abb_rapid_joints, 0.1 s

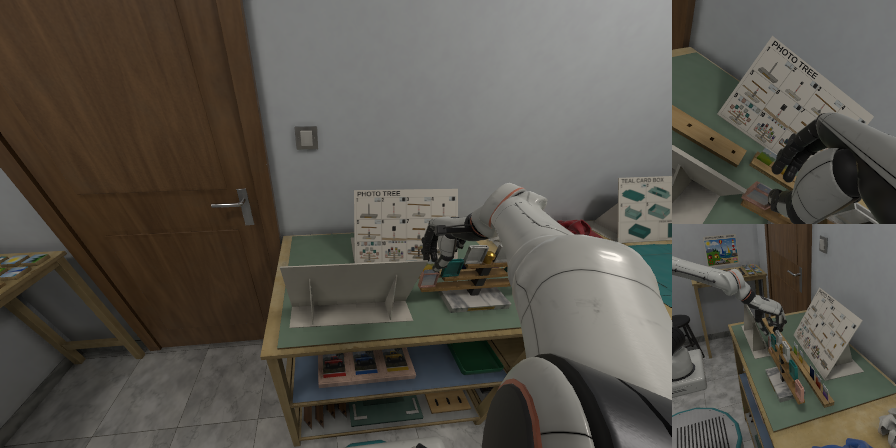R joints 35 -13 116 14 54 -60, 508 -191 184, 4 1 -100, 100 -5 4, 20, tips 21 46 176, 34 87 178, 9 87 178, -14 56 91, -31 56 83. Torso joints 387. Base. Camera 30 148 635, 84 -8 -53, -9 -100 0
MoveAbsJ [34.7,-12.9,115.7,14.4,54.1,-60.4], vmax, fine, tool0;
g_MoveTo 20.0;
Set_thumb [20.9,45.7,176.4];
Set_index [33.9,87.0,178.0];
Set_middle [9.0,87.1,177.7];
Set_ring [-14.0,55.8,90.6];
Set_little [-30.8,56.1,83.1];
Set_torso [387.2];
Set_base [0.0,0.0,0.0];

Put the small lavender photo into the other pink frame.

MoveAbsJ [33.8,-12.3,111.7,11.4,57.1,-58.2], vmax, fine, tool0;
Set_thumb [20.9,45.2,176.4];
Set_index [33.9,87.3,178.0];
Set_middle [9.0,87.5,177.8];
Set_ring [-14.1,56.0,92.5];
Set_little [-30.0,56.1,83.7];
